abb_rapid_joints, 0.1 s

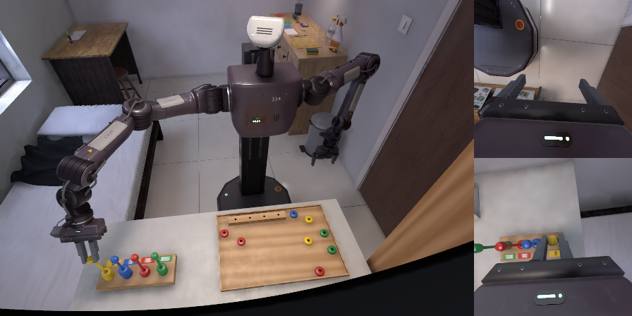R joints 114 63 -121 46 -60 21 -99, 608 -636 949, 50 -2 -87, -4 -100 0, 22. L joints 63 118 -143 130 -14 -26 74, 53 379 644, 0 0 -100, 0 100 0, 110. Torso joints 632. Base. Camera 976 -221 1697, -70 8 -71, 12 99 -1
T_ROB_R: MoveAbsJ [114.4,63.4,-121.3,45.9,-60.2,21.2,-98.6], vmax, fine, tool0;
T_ROB_R: g_MoveTo 21.8;
T_ROB_L: MoveAbsJ [63.0,117.7,-143.2,129.8,-13.7,-26.4,73.9], vmax, fine, tool0;
T_ROB_L: g_MoveTo 110.0;
Set_torso [631.5];
Set_base [0.0,0.0,0.0];

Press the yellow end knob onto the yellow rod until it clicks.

T_ROB_R: MoveAbsJ [113.7,64.5,-120.9,47.3,-59.4,20.7,-98.3], vmax, fine, tool0;
T_ROB_R: g_MoveTo 0.2;
T_ROB_L: MoveAbsJ [63.0,117.6,-143.1,129.8,-13.9,-26.5,74.0], vmax, fine, tool0;
Set_base [-0.1,-0.1,0.0];
